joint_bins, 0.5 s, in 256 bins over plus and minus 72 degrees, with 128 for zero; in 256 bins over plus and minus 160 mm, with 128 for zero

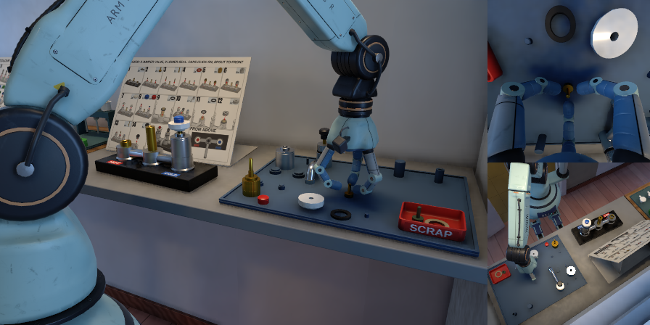R joints 32 25 98 8 48 -96, 413 -266 25, 1 0 -100, 52 86 1, 28, tips 0 -22 133, 19 11 132, -19 11 132. Torso joints 193. Base. Camera -257 -404 308, 83 46 -32, 48 -88 -2

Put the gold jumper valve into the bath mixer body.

128 128 128 128 128 128 22 128 133 128 124 126 128 131 126 128 128 128 128 128
